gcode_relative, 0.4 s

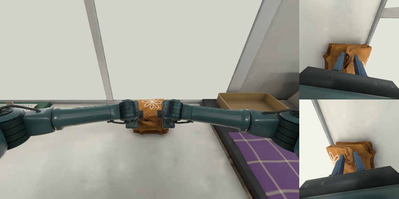R 592 -73 867, 67 3 -74, -74 1 -67, 28. L 591 69 864, 66 -2 -75, 75 1 66, 28. Base. Head 0 35. Camera 117 0 1302, 82 0 -57, 0 -100 0

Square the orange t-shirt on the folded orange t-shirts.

T1 G91 G1 X-15.0 Y-0.2 Z7.8 A0.0 B0.7 C0.0 S28.4
T2 G91 G1 X-14.6 Y0.2 Z8.5 A0.0 B0.5 C0.0 S28.4
